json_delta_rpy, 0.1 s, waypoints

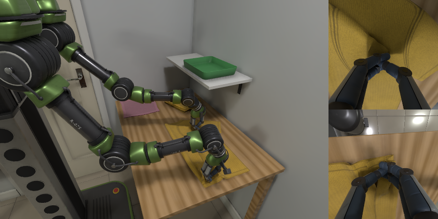R 595 -346 808, -21 1 -98, -98 -3 21, 0, tips 0 1 142, 12 -1 145, -12 -1 145. L 715 -16 805, 0 0 -100, 100 -1 0, 0, tips 0 -9 139, 12 6 141, -12 6 141. Base. Camera 269 -746 1457, 27 81 -52, 94 -33 -3

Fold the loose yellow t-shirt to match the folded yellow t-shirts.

{"right": {"position": {"x": -0.3, "y": 0.0, "z": 0.2}, "rotation": {"roll": -0.1, "pitch": -0.2, "yaw": 0.0}, "thumb": {"thumb_x": 0.0, "thumb_y": 30.2, "thumb_z": -24.7}, "index": {"index_x": 0.0, "index_y": -26.5, "index_z": -18.5}, "middle": {"middle_x": 0.0, "middle_y": -26.0, "middle_z": -18.3}}, "left": {"position": {"x": -2.4, "y": 0.3, "z": 1.9}, "rotation": {"roll": -0.3, "pitch": -0.5, "yaw": 0.0}, "thumb": {"thumb_x": 0.0, "thumb_y": 2.0, "thumb_z": 1.0}, "index": {"index_x": 0.0, "index_y": -2.0, "index_z": 0.5}, "middle": {"middle_x": 0.0, "middle_y": -2.0, "middle_z": 0.5}}}
